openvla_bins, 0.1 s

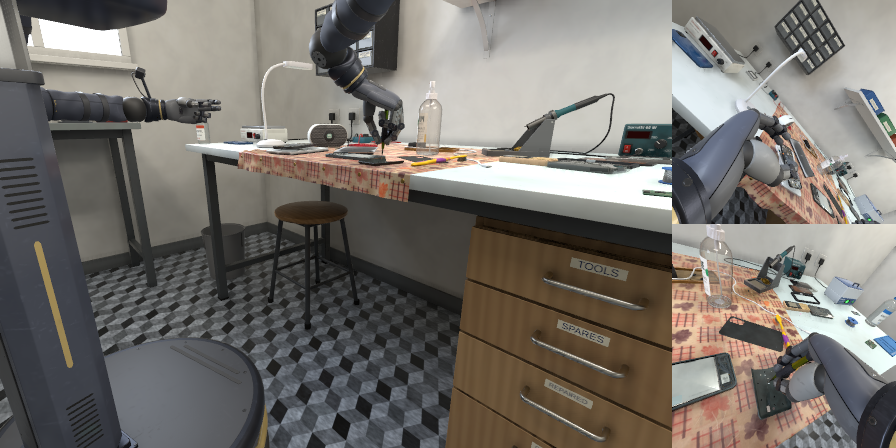R 107 -195 770, 10 83 55, 99 -10 -3, 5, tips 15 36 124, 25 56 126, 6 54 125, -10 42 58, -22 41 53. L -382 -367 1049, 97 7 -23, -24 28 -93, 35, tips 15 -22 124, 24 -72 125, 6 -72 125, -10 -40 66, -22 -39 59. Base. Camera 856, 0 -96 -29

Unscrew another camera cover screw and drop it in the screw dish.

128 128 128 127 128 128 0 128 129 128 128 128 128 128 128 128 128 128 128 128 128 128 128 128 128 128 128 128 92 128 128 128 128 128 128 128 128 128 128 128 128 128 128 128 128 128 128
